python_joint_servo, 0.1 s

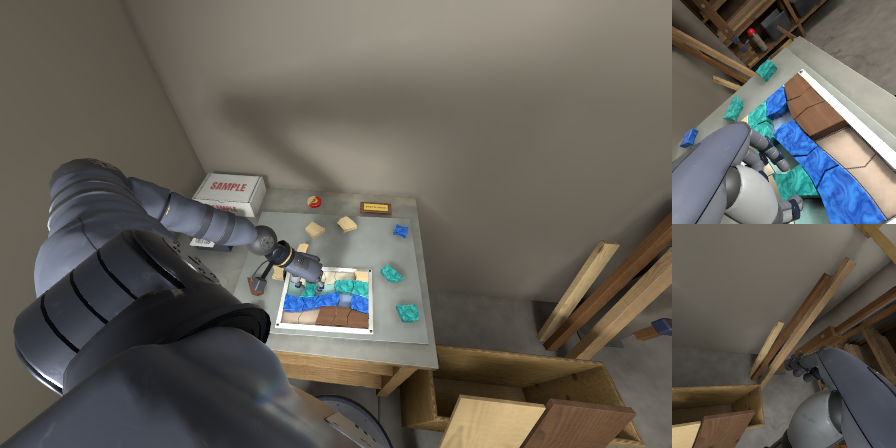R joints 52 73 -25 118 -109 90 -146, 487 -363 438, 0 0 -100, 100 0 0, 96, tips 15 -12 123, 21 106 124, 4 106 125, -13 107 122, -28 104 102. L joints 12 80 -64 108 102 -16 -59, 321 327 40, 0 0 -100, -55 84 0, 17, tips 15 -25 124, 16 -69 125, 7 -45 63, -10 -42 56, -22 -42 51. Torso joints 829. Head 40 50. Camera 109 50 736, 49 41 -77, 64 -77 0
right.servo_j([0.912, 1.267, -0.443, 2.063, -1.905, 1.569, -2.542])
right.gripper.move(0.096)
right.move_thumb(0.015, -0.012, 0.123)
right.move_index(0.021, 0.106, 0.124)
right.move_middle(0.004, 0.106, 0.125)
right.move_ring(-0.013, 0.107, 0.122)
right.move_little(-0.028, 0.104, 0.102)
left.servo_j([0.217, 1.389, -1.125, 1.878, 1.781, -0.274, -1.033])
left.gripper.move(0.017)
left.move_thumb(0.015, -0.025, 0.124)
left.move_index(0.016, -0.069, 0.125)
left.move_middle(0.007, -0.045, 0.063)
left.move_ring(-0.010, -0.042, 0.056)
left.move_little(-0.022, -0.042, 0.051)
torso.move(0.829)
head.move(0.699, 0.873)

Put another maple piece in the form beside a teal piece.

right.servo_j([0.913, 1.266, -0.444, 2.063, -1.906, 1.570, -2.542])
left.servo_j([0.262, 1.433, -1.140, 1.933, 1.575, -0.241, -0.709])
left.gripper.move(0.040)
left.move_thumb(0.015, -0.008, 0.124)
left.move_index(0.016, -0.085, 0.125)
left.move_middle(0.007, -0.043, 0.070)
left.move_ring(-0.010, -0.041, 0.060)
left.move_little(-0.021, -0.039, 0.055)
